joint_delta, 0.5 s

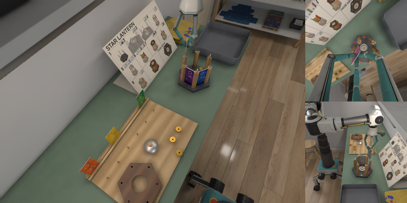R joints 87 74 -79 79 -90 98 -16, 513 -488 226, -2 6 -100, -93 -36 0, 0, tips 0 -5 198, 4 4 198, -3 3 199. Torso joints 371. Base. Camera 312 67 706, 33 -41 -85, -86 -51 -8

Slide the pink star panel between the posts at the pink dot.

R495499498494499494495543t500525488i468481481m530481481 B500500500
